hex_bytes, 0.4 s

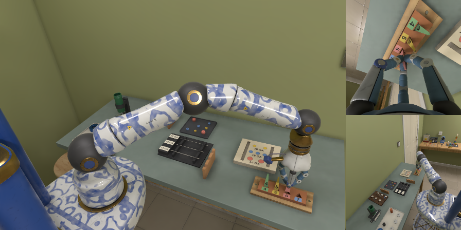R 330 701 577, -2 100 -1, 47 1 88, 0, tips 0 -6 146, 8 4 146, -8 5 146. Base. Camera 1589, -5 56 83, 100 10 0

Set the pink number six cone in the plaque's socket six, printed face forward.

7FB8048A181B80B801FFF800800800800800800800800800800800800
